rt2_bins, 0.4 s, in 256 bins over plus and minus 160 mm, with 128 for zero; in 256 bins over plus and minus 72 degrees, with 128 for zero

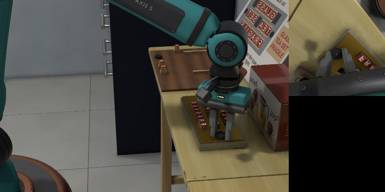R 719 -101 37, 0 0 -100, -92 40 0, 25. Camera 613 -1014 606, -7 88 -46, 100 7 -2

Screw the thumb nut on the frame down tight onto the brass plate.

0 128 128 127 128 128 128 174
